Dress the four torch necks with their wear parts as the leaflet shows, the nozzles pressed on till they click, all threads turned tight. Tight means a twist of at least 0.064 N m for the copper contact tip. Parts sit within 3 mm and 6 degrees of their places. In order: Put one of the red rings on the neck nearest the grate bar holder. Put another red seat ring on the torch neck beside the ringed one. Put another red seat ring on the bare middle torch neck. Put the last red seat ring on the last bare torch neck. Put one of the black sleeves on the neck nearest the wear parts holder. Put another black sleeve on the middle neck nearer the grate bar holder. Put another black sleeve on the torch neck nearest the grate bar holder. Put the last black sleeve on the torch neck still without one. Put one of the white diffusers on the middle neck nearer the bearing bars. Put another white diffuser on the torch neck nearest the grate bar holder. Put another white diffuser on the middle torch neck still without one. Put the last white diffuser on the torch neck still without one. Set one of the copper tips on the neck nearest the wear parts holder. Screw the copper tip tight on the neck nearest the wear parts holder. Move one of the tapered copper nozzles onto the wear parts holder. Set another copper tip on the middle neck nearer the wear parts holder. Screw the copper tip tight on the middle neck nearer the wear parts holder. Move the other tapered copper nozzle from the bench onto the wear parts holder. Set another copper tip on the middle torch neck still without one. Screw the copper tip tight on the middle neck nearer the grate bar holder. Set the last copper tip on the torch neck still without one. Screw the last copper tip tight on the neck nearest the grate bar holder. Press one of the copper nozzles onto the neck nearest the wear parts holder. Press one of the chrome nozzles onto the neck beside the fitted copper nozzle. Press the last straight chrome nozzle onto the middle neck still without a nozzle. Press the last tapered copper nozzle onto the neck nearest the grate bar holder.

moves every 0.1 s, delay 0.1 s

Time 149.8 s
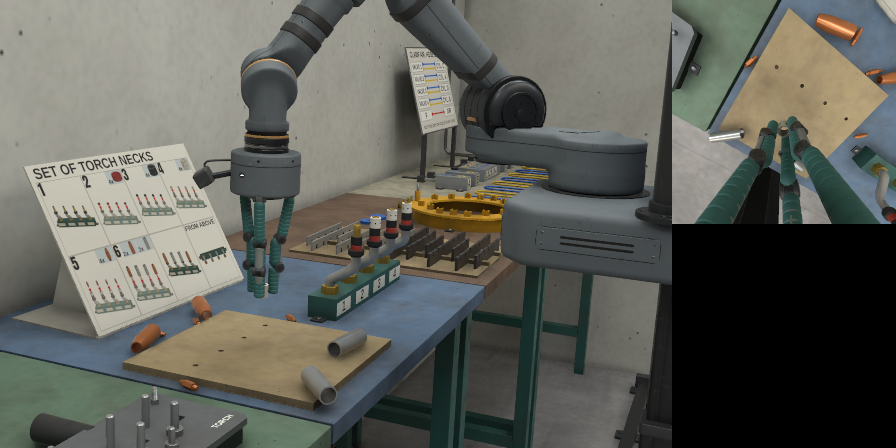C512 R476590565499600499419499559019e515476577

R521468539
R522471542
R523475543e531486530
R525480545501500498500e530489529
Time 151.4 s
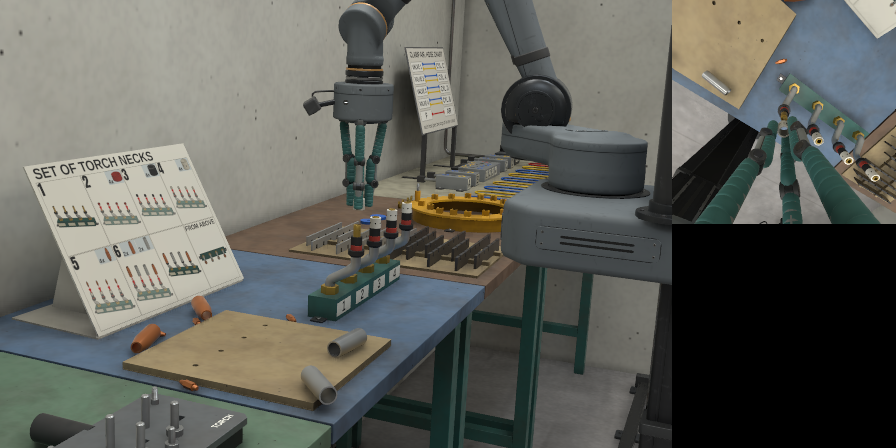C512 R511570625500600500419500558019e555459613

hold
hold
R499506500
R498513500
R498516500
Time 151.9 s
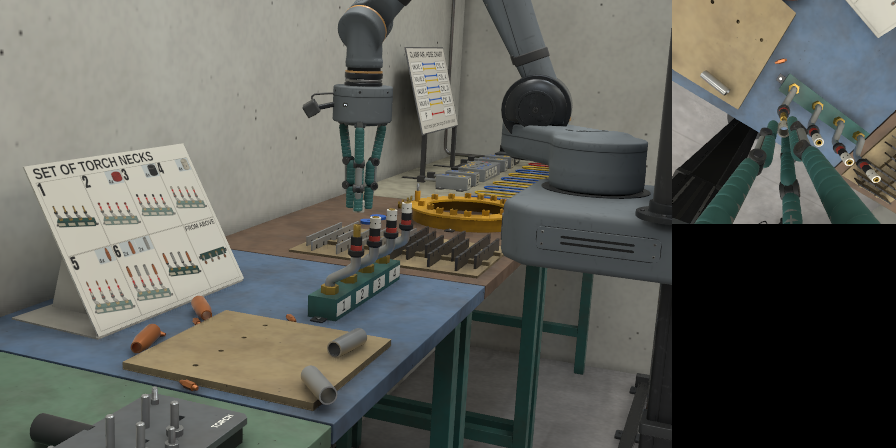C512 R510572625500600500419500558019e554460613

R499515500
R500514500
R501514500
R500513500
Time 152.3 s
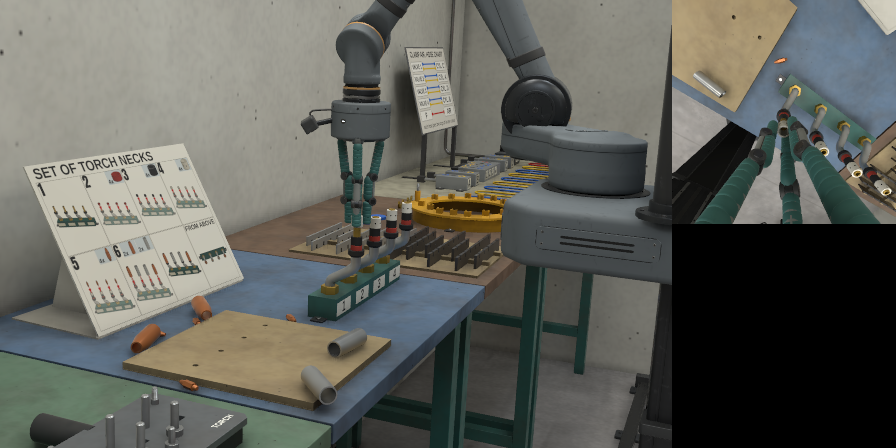C512 R510579625500600500419500559019e550462615

R499510500
R500505500
hold
hold
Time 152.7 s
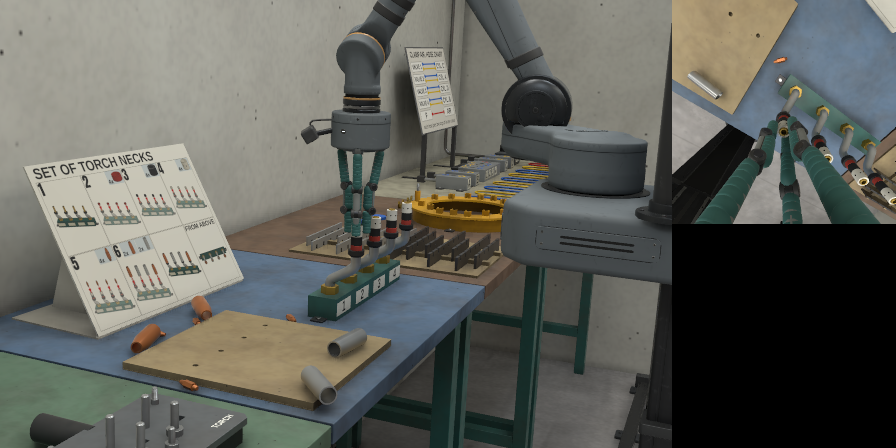C512 R510582625500600500419500559019e547463615

R500501500500500500517
hold
hold
hold
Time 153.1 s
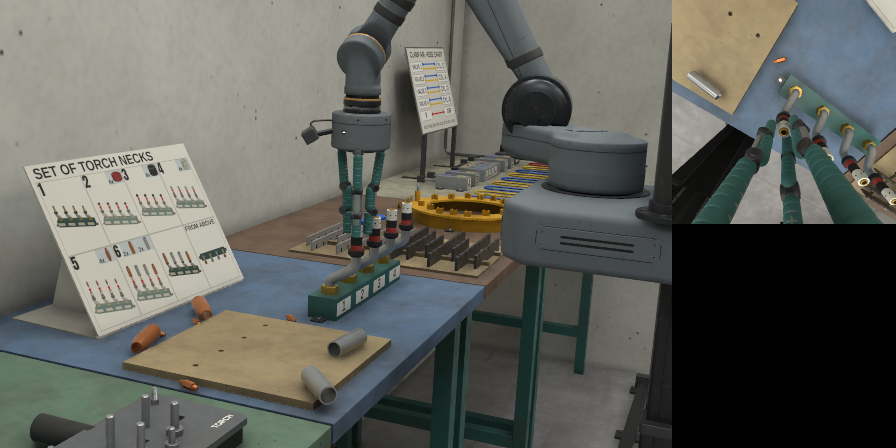C512 R510582625500600500419500559029e547463615

hold
hold
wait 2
R499500500500478500500
R499500500500455500500
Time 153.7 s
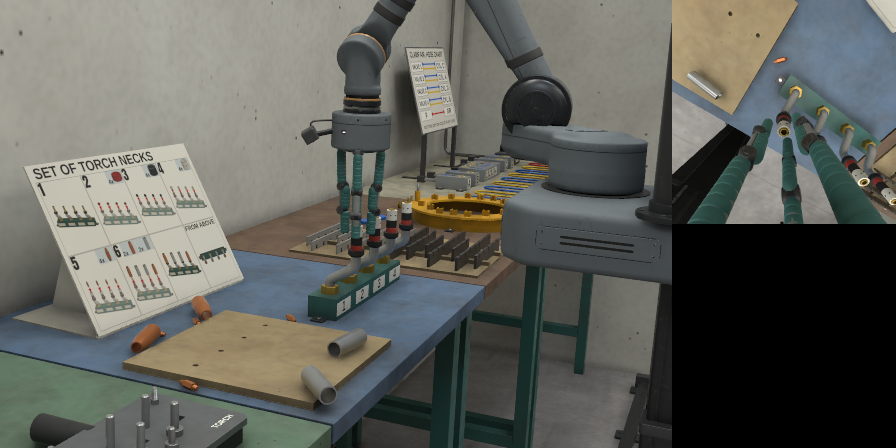C512 R510582625500600500417500555036e547463615

R500500500500447500500
R501500501500447500500
R500500500500447500500
R500500500500447500500
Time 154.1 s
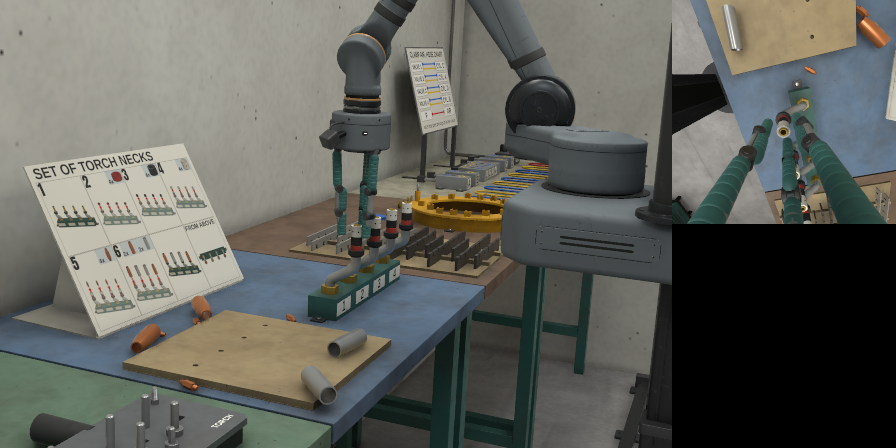C512 R510582625500600500402500479036e548464616

R500500500500447499500
R500500500500447499500e504503502
R500500500500447500500
R501500500500447500500
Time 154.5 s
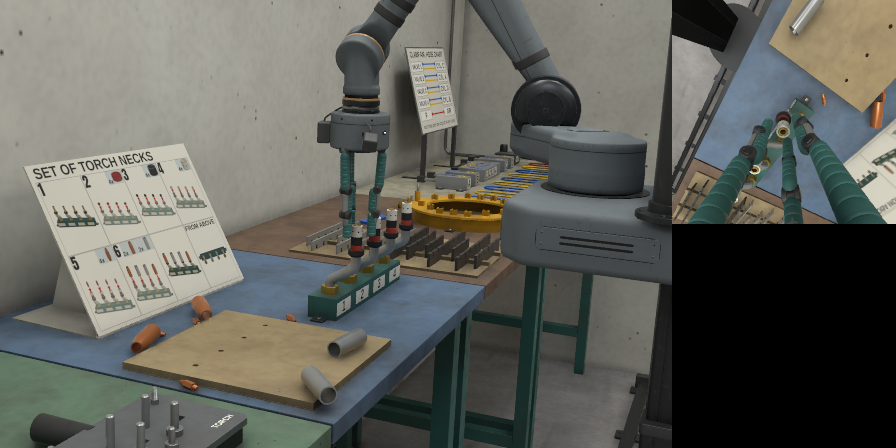C512 R510582625500600500448500415036e549465616

R500500500500446500500
R499500500500446500500
R500500500500447500500
R501500500500447499500
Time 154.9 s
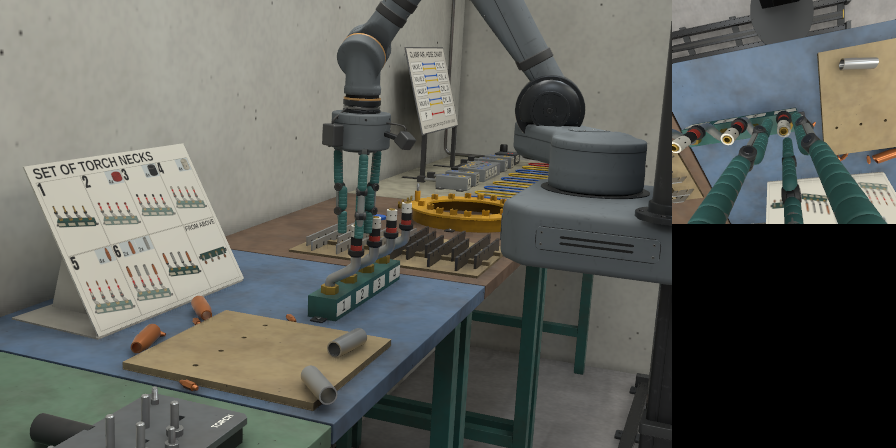C512 R510582625500600500526500403036e550465616

R500500500500447499500
R499500500500447500500
R500500500500447500500
R501499500500451500500
